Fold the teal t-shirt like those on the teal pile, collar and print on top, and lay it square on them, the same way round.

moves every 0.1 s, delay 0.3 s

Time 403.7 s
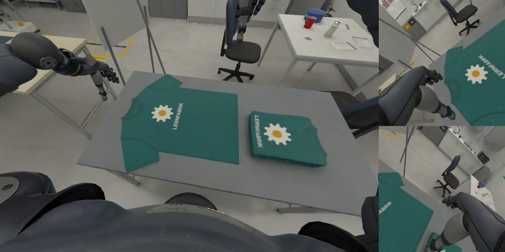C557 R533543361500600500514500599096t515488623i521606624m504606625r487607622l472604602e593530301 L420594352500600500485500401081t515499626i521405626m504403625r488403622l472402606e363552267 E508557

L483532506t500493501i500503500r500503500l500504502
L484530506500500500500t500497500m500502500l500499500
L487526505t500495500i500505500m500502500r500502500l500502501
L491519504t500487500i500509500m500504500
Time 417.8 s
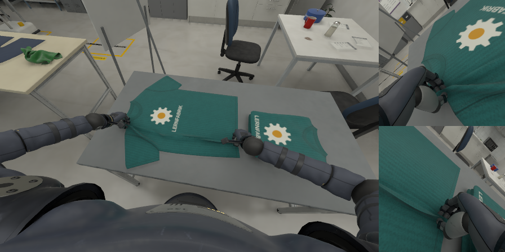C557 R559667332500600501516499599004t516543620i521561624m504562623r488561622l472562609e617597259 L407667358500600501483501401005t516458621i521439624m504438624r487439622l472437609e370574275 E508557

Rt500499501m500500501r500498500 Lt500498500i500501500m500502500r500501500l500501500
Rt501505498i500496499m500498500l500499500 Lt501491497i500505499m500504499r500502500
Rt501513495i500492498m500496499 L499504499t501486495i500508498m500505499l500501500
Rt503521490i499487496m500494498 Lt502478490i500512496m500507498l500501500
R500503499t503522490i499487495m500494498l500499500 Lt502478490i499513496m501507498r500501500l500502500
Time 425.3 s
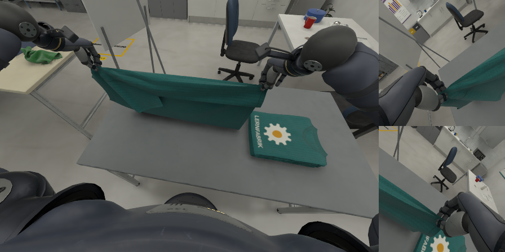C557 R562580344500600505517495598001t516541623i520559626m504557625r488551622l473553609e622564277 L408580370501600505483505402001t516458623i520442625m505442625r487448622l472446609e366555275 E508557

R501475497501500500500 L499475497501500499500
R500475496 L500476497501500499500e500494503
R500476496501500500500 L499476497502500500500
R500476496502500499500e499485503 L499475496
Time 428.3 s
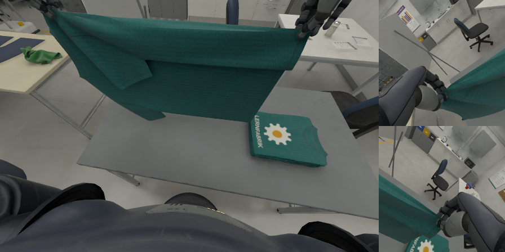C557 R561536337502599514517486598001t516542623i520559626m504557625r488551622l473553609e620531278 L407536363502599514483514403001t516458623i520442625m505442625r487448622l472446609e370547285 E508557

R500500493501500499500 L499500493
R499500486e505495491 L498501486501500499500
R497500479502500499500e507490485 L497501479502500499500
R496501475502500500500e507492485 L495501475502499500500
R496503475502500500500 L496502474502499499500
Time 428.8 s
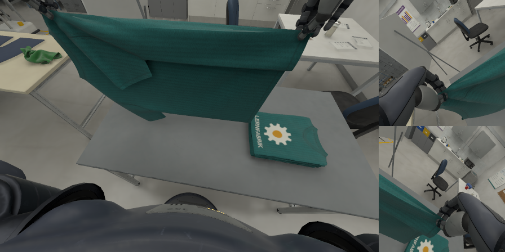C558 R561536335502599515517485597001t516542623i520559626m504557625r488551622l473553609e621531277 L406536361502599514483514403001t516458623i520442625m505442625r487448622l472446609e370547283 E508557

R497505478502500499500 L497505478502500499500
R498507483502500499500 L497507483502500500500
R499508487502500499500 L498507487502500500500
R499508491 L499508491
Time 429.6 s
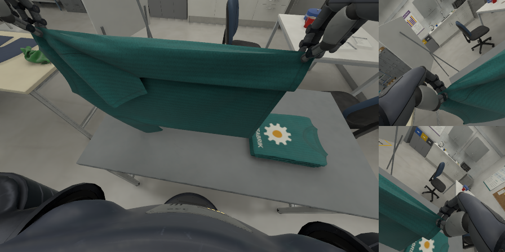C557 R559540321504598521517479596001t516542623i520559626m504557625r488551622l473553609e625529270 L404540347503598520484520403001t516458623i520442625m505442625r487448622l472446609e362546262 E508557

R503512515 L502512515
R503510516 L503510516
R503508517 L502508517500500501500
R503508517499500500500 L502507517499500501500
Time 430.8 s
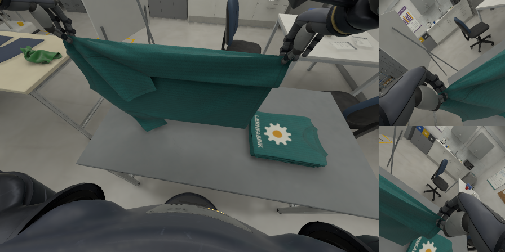C557 R561553339503599517517483597001t516542623i520559626m504557625r488551622l473553609e624538274 L407553365503599517484517403001t516458623i520442625m505442625r487448622l472446609e365550274 E508557

R502513514 L501512514
R502513513e498511505 L502513514499500501500
R503513513499500500500e498511505 L502514513
R503513513 L502513513
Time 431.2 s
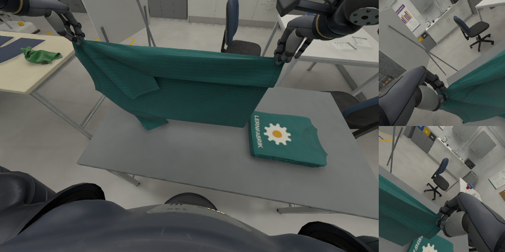C557 R562558346503599516516484597001t516542623i520559626m504557625r488551622l473553609e624540276 L408558371504599516483516403001t516458623i520442625m505442625r487448622l472446609e367552278 E508557

R502513513 L502513513
R502514512499500500500 L502513513499500500500
R502513512 L502513513
R502512513499500501500 L502513513
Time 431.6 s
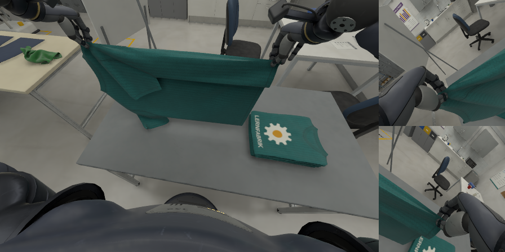C557 R563564351503599515516485598001t516542623i520559626m504557625r488551622l473553609e623543278 L409564377503599515483515403001t516458623i520442625m505442625r487448622l472446609e369554282 E508557

R503513514 L502513513499499500500
R503513514499500500500 L502512513
R502513513499500500500 L502512513499500501500e506501510
R502512513499500500500 L502513514498500501500
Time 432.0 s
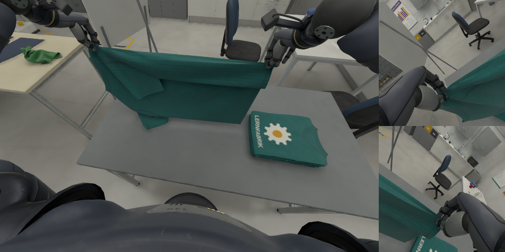C557 R564569356503599513516487598001t516542623i520559626m504557625r488551622l473553609e622545279 L409569382503599513483513402001t516458623i520442625m505442625r487448622l472446609e371555286 E508557

R503512513499500500500 L502512514
R503512514 L502512514499500500500
R502512514499500500500 L502511514
R502511514 L502511514
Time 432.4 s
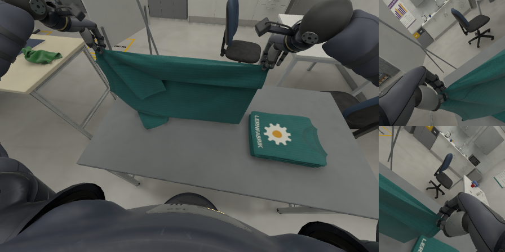C557 R565575362503599511516488598001t516542623i520559626m504557625r488551622l473553609e620548281 L410575388502599510484511402001t516458623i520442625m505442625r487448622l472446609e374557290 E508557

R502512514 L501511514
R502511514499500500500 L502511514499500501500
R503511515 L502511514
R503511515 L503511515
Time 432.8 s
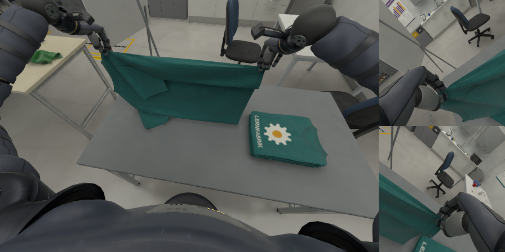C557 R566580368502599510516490598001t516542623i520559626m504557625r488551622l473553609e618550284 L411580394502600510484510402001t516458623i520442625m505442625r487448622l472446609e377559295 E508557

R502511514 L502511515500500500500
R502509513 L501510513
R502507512 L501508511m500510496
R502505508500501500500 L501505509
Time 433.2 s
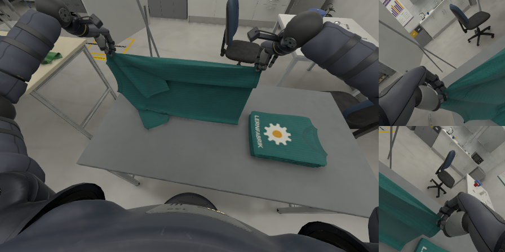C557 R566586375502600509516491598001t516542623i520559626m504557625r488551622l473553609e615553287 L412585401502600508484508402001t516458623i520442625m505442625r487448622l472446609e382561301 E508557

R501504505 L501503506
R501502503 L501501503
hold
hold
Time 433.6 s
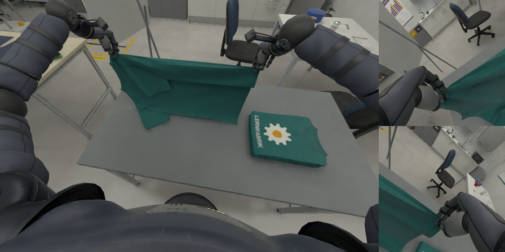C557 R567588379502600508517491598001t516542623i520559626m504557625r488551622l473553609e613554289 L413588405502600508484508402001t516458623i520442625m504442626r487448622l472446609e385562304 E508557

hold
hold
hold
hold
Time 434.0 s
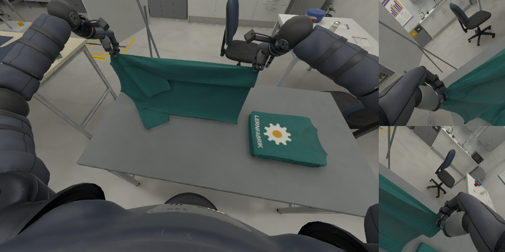C557 R567588380502600509517491598001t516542623i520559626m504557625r488551622l473553609e613555289 L413588406502600508484509402001t516458623i520442625m504442626r487448622l472446609e385563304 E508557

hold
hold
hold
hold
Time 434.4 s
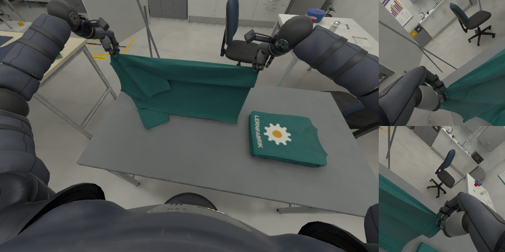C557 R567588380502600509517491598001t516542623i520559626m504557625r488551622l473553609e613555289 L413588406502600508484509402001t516458623i520442625m504442626r487448622l472446609e385563304 E508557

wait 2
R501502501 L500502501
R501504503 L500504503
R501508506 L501507506
R501510508 L501510508
R501511509e498502501 L501512509
R502512510501500501500e497501503 L501512510
R502512510e497505502 L501512510501500500500
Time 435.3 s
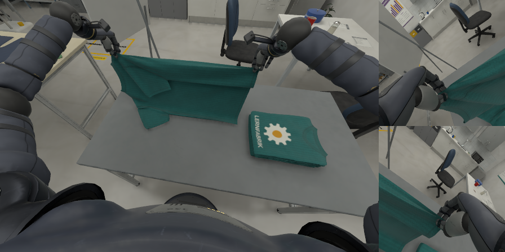C557 R567590381502600509517491598001t516542623i520559626m504557625r488551622l473553609e612555290 L413590407502600509483509402001t516458623i520442625m504442626r487448622l472446609e386563305 E508557

R502513510e495506504 L502513510
R502513510 L502513510
R502513510 L501513510
R502513510 L501513510
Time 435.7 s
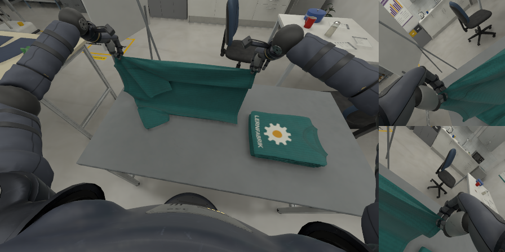C557 R568595385501600509517491598001t516542623i520559626m504557625r488551622l473553609e611557291 L414595411502600509483509402001t516458623i520442625m504442626r487448622l472446609e389565307 E508557

R502513510501500500500 L501513510501500500500
R502513509 L502513510
R502512509 L501512510
R501511509 L501511509
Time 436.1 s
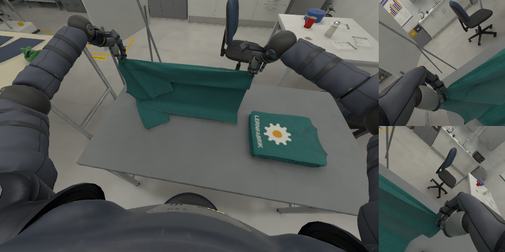C557 R569601390501600509517491598001t516542623i520559626m504557625r488551622l473553609e608559293 L414601416502600509483509402001t516458623i520442625m504442626r487448622l472446609e393567310 E508557

R501510508 L501509508
R501507506 L501507506
R501505504 L501504504
hold
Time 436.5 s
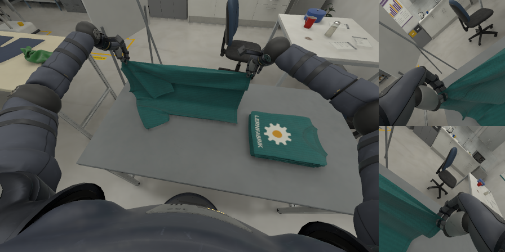C557 R569606394501600510517490598001t516542623i520559626m504557625r488551622l473553609e605562295 L415607420502600510483510402001t516458623i520442625m504442626r487448622l472446609e398568313 E508557

hold
hold
L499500500
hold
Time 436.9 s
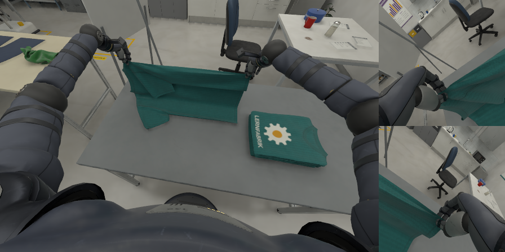C557 R569609396501599510517490598001t516542623i520559626m504557625r488551622l473553609e604563296 L415609422502599510483510402001t516458623i520442625m504442626r487448622l472446609e401569315 E508557

hold
R501499499
hold
hold
R500499500
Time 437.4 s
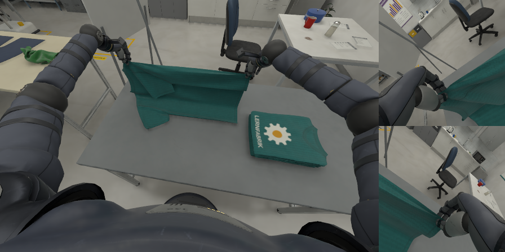C557 R569609396501599510517490598001t516542623i520559626m504557625r488551622l473553609e604563296 L415609422502599510483510402001t516458623i520442625m504442626r487448622l472446609e401569315 E508557

hold
hold
hold
hold
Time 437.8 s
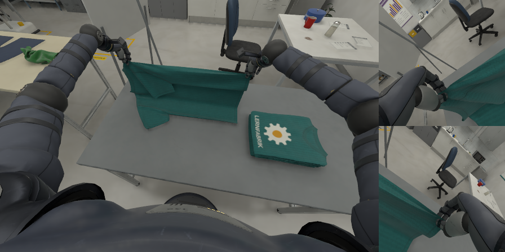C557 R570609396501599510517490598001t516542623i520559626m504557625r488551622l473553609e604563296 L415609422502599510483510402001t516458623i520442625m504442626r487448622l472446609e401569315 E508557

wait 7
R500500497501500500500 L500500497501500500500
R499500493 L500500493
R498501489501500500500 L498500489502500500500
R498501487502500499500 L498501487e483502486
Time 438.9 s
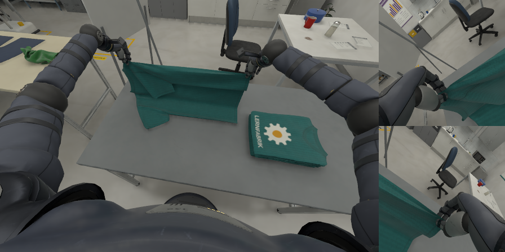C557 R570609396501599510517490598001t516542623i520559626m504557625r488551622l473553609e604563296 L415609422502599510483510402001t516458623i520442625m504442626r487448622l472446609e401569315 E508557

R498502485502500499500 L497502485502500499500e481501485
R497503484502500500500 L498503484502500499500
R498505484502500500500 L498504483502500500500
R498505484503500499500 L498504484503500500500
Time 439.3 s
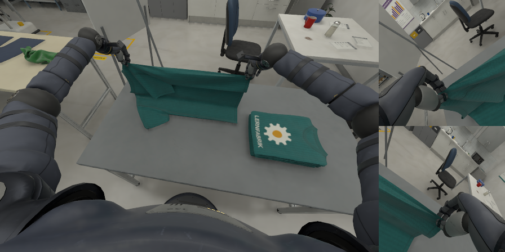C557 R569609392502599512517488598001t516542623i520559626m504557625r488551622l473553609e607564293 L415609418502599512483512402001t516458623i520442625m504442626r487448622l472446609e395570311 E508557

R498505485503500499500 L498505485503500499500
R498506485502500500500 L498506485502500499500
R498507486502500500500 L498507485502500499500
R498509486502500500500e507502492 L497508486502500500500
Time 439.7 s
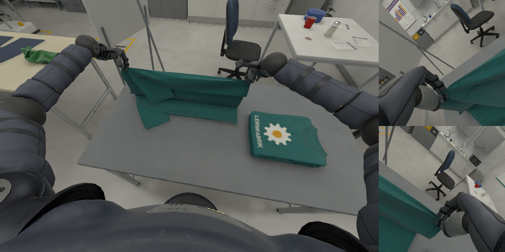C557 R568612385503599517516483597001t516542623i520559626m504557625r488551622l473553609e612566288 L414612411502599517483517403001t516458623i520442625m504442626r487448622l472446609e386572302 E508557

R498510486502500500500 L497510486502500500500
R498509486503500499500 L498510486503500499500
R498511486503500499500 L498511486503500499500
R498512486 L498511486502500499500
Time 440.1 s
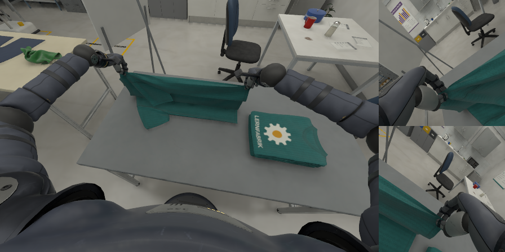C557 R567614380503598519516480597001t516542623i520559626m504557625r488551622l473553609e615568285 L413614406503598519484520403001t516458623i520442625m504442626r487448622l472446609e382573297 E508557

R499512487502500500500 L498512487502500500500
R499512487503500500500 L498511487503500500500
R498511487503500499500 L498511487503500499500
R498511486503500499500 L498511487503500499500
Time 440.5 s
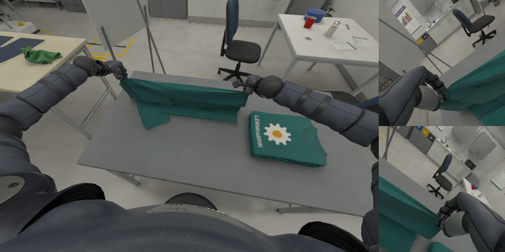C557 R566619374504597523516476596001t516542623i520559626m504557625r488551622l473553609e617571280 L412619399504597524484524404001t516458623i520442625m504442626r487448622l472446609e377574289 E508557

R498511486503500500500 L498511487503500500500
R498511487503500500500 L498511487503500500500
R499511487503500499500 L498511487503500499500
R499511487503500499500 L498511487503500499500
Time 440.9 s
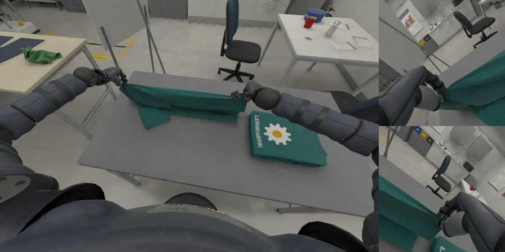C557 R565624369505596527516472595001t516542623i520559626m504557625r488551622l473553609e619574277 L411624395505596527484528405001t516458623i520442625m504442626r487448622l472446609e374574285 E508557

R499511487503500499500 L498511487503500499500
R498511487503500500500 L498511487503500499500
R498511488503500500500e502505493 L498511487503500500500
R498511488504500499500e502504494 L498511488503500500500
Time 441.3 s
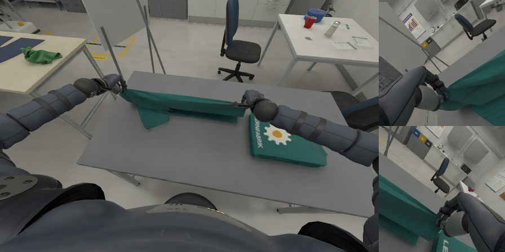C557 R565628363505595532515468593001t516542623i520559626m504557625r488551622l473553609e620577273 L411628389505595532484532407001t516458623i520442625m504442626r487448622l472446609e372574280 E508557

R499512488504500499500e501507493 L498512488504500499500
R498512487503500500500 L498512488504500499500
R498512487503500500500 L498512487503500499500
R499512487504500499500 L498512487503500500500i500518493
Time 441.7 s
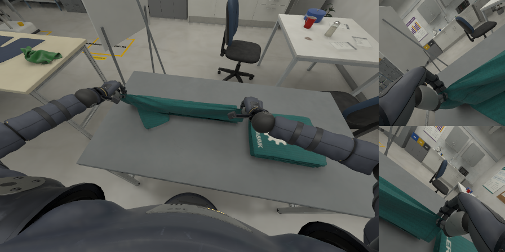C557 R564633358506593537515463592001t516542623i520559626m504557625r488551622l473553609e621580270 L410633384506593536484537408001t516458623i520442625m504442626r487448622l472446609e370575275 E508557

R499512488504500499500 L499512488504500500500
R498512488503500499500 L499512488504500499500
R498512488503501499500 L498512488504500499500t503473487
R498512488504501500500 L498512488503500500500
